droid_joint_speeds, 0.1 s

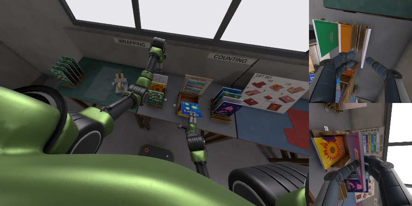R joints -22 -39 134 -15 -60 25, 415 -169 1012, 98 1 -21, 21 1 98, 0, tips 0 -10 144, 12 8 146, -12 7 147. L joints -7 44 68 -2 -83 -168, 726 131 1066, -19 -7 -98, 98 6 -19, 25, tips 0 22 146, 12 -21 147, -12 -21 147. Torso joints 706. Base. Camera 96 15 1693, 45 12 -88, 25 -97 0

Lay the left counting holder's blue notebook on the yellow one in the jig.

[-0.04, 0.01, -0.01, -0.04, -0.04, 0.07, 1.00, 0.000, 0.000, 0.000, 0.000, 0.000, 0.000, 0.000, 0.000, 0.000, -0.01, -0.06, -0.05, -0.02, 0.12, -0.01, 0.80, 0.000, 0.000, 0.000, 0.000, 0.000, 0.000, 0.000, 0.000, 0.000, 0.000, 0.000, 0.000, 0.00]
